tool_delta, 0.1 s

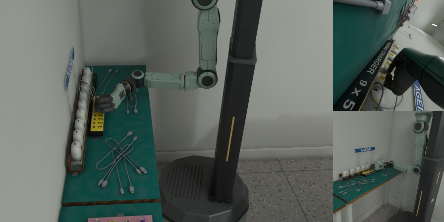R -307 1045 1574, -97 19 -16, 16 1 -99, 0, tips 22 45 128, 25 68 130, 8 51 85, -13 49 77. Base. Camera 1114, 2 56 83, 100 -4 0

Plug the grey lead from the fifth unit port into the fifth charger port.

R499500500500500500507t500493500i499508501m500500503r500500503 B500500500
